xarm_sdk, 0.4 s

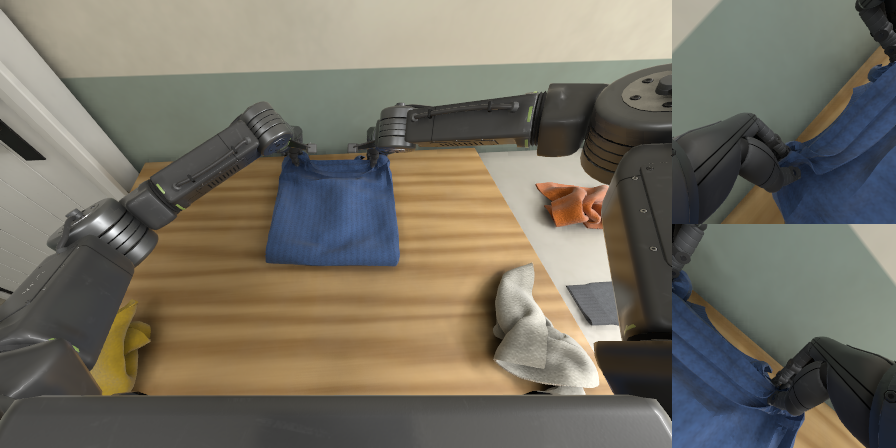R 643 -91 200, 13 1 -99, 99 6 13, 4, tips 12 22 105, 19 38 104, 4 38 106, -11 39 102, -23 40 92. L 646 96 200, 13 -2 -99, -98 12 -14, 3, tips 14 -22 104, 17 -38 104, 3 -38 105, -11 -39 102, -23 -40 92. Base. Head 0 54. Camera 127 0 639, 58 0 -82, 0 -100 0
right.set_servo_cartesian([643.5, -90.8, 199.5, 172.4, 0.1, 93.3])
right.set_gripper_position(40)
right.move_thumb(12.4, 21.6, 104.8)
right.move_index(18.6, 37.6, 103.9)
right.move_middle(3.6, 38.4, 105.8)
right.move_ring(-10.9, 38.8, 101.9)
right.move_little(-22.9, 39.6, 92.0)
left.set_servo_cartesian([646.2, 96.2, 200.0, -172.2, -0.2, -97.0])
left.set_gripper_position(30)
left.move_thumb(13.7, -22.4, 104.1)
left.move_index(17.5, -37.9, 104.0)
left.move_middle(2.8, -37.7, 105.0)
left.move_ring(-10.8, -38.6, 101.7)
left.move_little(-22.8, -39.5, 92.0)
base.move(0.0, 0.0, 0.0)
head.move(-0.1, 54.5)

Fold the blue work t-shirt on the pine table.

right.set_servo_cartesian([643.5, -90.5, 201.8, 172.1, 0.1, 93.3])
right.set_gripper_position(0)
right.move_thumb(13.3, 35.4, 101.6)
right.move_index(17.1, 32.7, 102.3)
right.move_middle(3.9, 34.3, 103.7)
right.move_ring(-10.7, 39.1, 102.1)
right.move_little(-22.7, 40.4, 91.9)
left.set_servo_cartesian([646.3, 96.2, 202.2, -172.0, -0.2, -97.1])
left.set_gripper_position(0)
left.move_thumb(13.6, -32.5, 101.8)
left.move_index(16.9, -32.7, 102.2)
left.move_middle(3.4, -34.8, 103.5)
left.move_ring(-10.8, -38.7, 101.7)
left.move_little(-22.7, -40.0, 92.0)
base.move(0.1, 0.0, 0.0)
head.move(0.0, 54.5)
